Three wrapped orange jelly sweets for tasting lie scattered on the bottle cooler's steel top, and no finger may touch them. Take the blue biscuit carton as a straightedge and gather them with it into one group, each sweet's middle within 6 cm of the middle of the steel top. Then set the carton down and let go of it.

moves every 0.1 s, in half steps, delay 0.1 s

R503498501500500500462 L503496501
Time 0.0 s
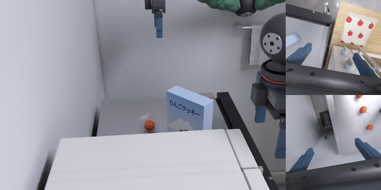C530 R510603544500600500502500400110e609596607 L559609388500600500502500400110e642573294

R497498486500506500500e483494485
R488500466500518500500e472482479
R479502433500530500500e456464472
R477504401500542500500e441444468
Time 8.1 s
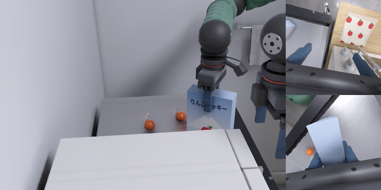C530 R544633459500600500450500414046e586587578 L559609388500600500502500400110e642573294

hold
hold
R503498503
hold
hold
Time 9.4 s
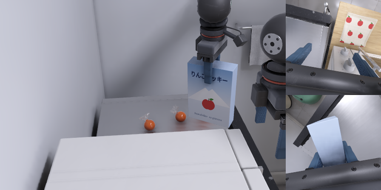C530 R545612472506599510446512417045e581565586 L559609388500600500502500400110e642573294

R508496594522512485500e497412534
R506498595522512485500e502428532
R506502595520510485500e502430527
R506502588517510484500e503432523
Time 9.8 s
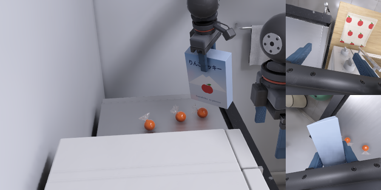C530 R546613491518595524442530424045e582548595 L559609388500600500502500400110e642573294

R504500574516508487500e498436512
R503500550511506491500e500468504
R503500529e500492500
Re498502494
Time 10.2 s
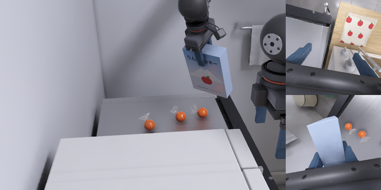C530 R546613502526592531441540430045e584539599 L559609388500600500502500400110e642572294

hold
hold
hold
R501496502
R501496502
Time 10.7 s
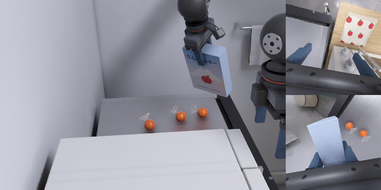C530 R546614502526592531441540430045e584539599 L559609388500600500502500400110e642572294

R501496502
hold
hold
R503520501
R503544501
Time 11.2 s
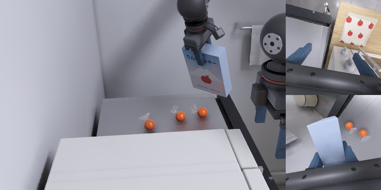C530 R546613502526592531441540430045e584539599 L559609388500600500502500400110e643572294

R503562501502500499500
R500568500e491538478
R495564493e485532467
R485546485
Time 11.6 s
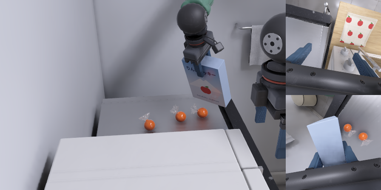C530 R546626502526591531441541430045e583546597 L559609388500600500502500400110e642572294

R478522472
R474506467
R469496461
R468496459
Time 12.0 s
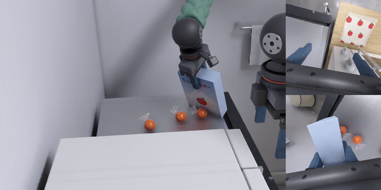C530 R540633495526591531441541430044e579549588 L559609388500600500502500400110e642573294

R466496458498500501500
R467496462495500504500
R471492466489500509500
R478490472486500512500e493500483
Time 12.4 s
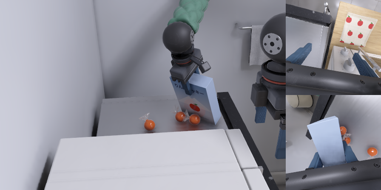C530 R533633487525592529441538429044e576550581 L559610388500600500502500400110e642573294

R479490476484500513500
R479490476484500513500
R479494476484500513500
R481496473485500515500
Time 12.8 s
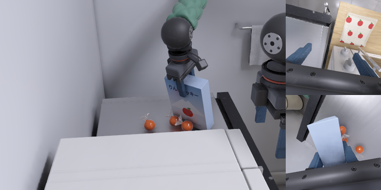C530 R529631482517597520438526426044e576550581 L559609388500600500502500400110e642573294

R481496475485500515500
R482496477484500513500
R484496481485500511500
R487496484489500509500
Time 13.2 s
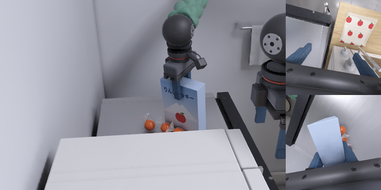C530 R524631475506600507436509424044e577552583 L559609388500600500502500400110e642573294

R488498486490500508500
R491498489492500507500
R495498493495500504500
hold
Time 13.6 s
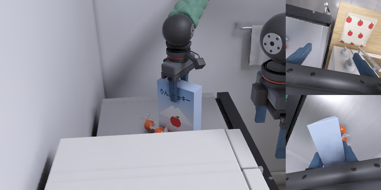C530 R521632472501600501436502423044e577553583 L559609388500600500502500400110e642573294

hold
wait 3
R503496503
R505496502
hold
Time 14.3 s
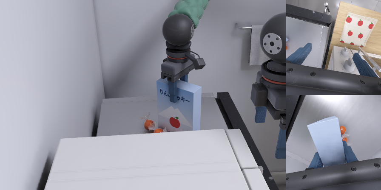C530 R521632472500600500436501423044e577554583 L559609388500600500502500400110e642573294

R503496503
hold
R502492504
R504474505
R505450511498496501500e499480503
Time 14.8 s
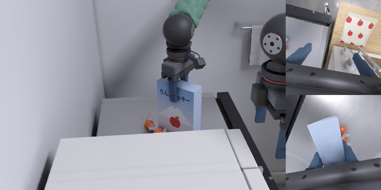C530 R521630472501600501436501423044e578553584 L559609388500600500502500400110e642573294

R496426521498480501500e499464509
R482412531500460500500e497454508
R462428539500440500500e498466505
R444450542500426500500e497478497
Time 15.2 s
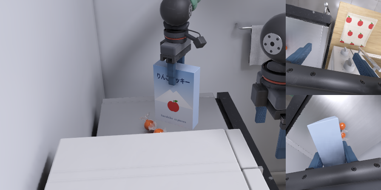C530 R517615478500600500458500409044e578544588 L559609388500600500502500400110e642573294

R433474542501416502500e492486486
R430488541501412502500e490494480
R429496542500410500500e492502480
R428494540500410500500e489504474
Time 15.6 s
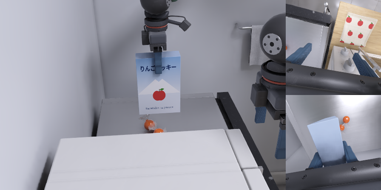C530 R502612486500600500519500402044e578541588 L559609388500600500502500400110e642573294

R430498539501412502500e488504470
R433504538501416502500e486510467
R445522533500428500500e488520466
R455546527500442500500e486530460
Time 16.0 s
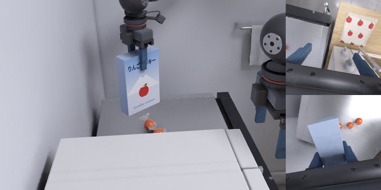C530 R488615494500600500570500429044e576542585 L559609388500600500502500400110e642573294

R474566517501466502500e490538465
R496570506
R513560495
R526538485498500501500
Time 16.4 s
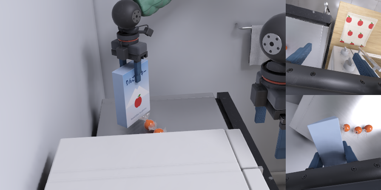C530 R484628495500600500580500440044e576547582 L559609388500600500502500400110e642573294

R537516479
R540502475500500500500
R544496471
R545496468e492504481
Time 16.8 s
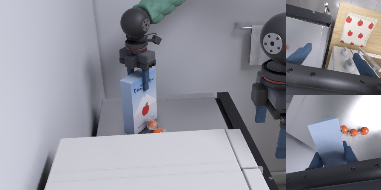C530 R492631489500600500581500441044e577550583 L559609388500600500502500400110e643573294

R543496472e493502483
R536496477
R531496481
R524496486
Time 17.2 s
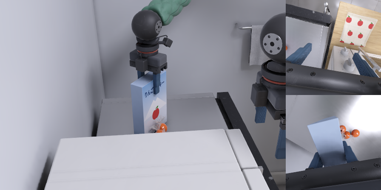C530 R500632484500600500580500441044e577550583 L559609388500600500502500400110e642573294

R508494499
R488494513
R468494528
R457496537
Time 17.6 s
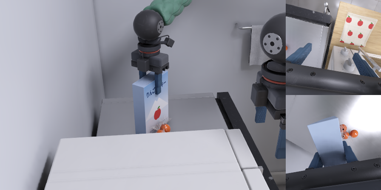C530 R498631485500600500580500441044e577550583 L559609388500600500502500400110e642573294

R462504533
R473510524
R488508513
R498500505
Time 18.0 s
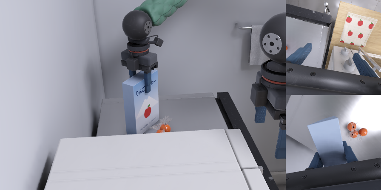C530 R491633490500600499580500441045e577551582 L559609388500600500502500400110e642573294

hold
hold
R503500503500500500531
hold
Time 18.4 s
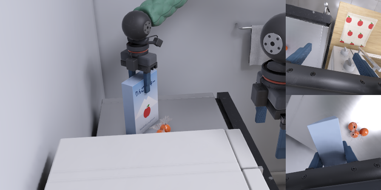C530 R491633490500600500580500441050e576551582 L559609388500600500502500400110e642573294

hold
hold
R503492501500500500535
R503476501e494492485
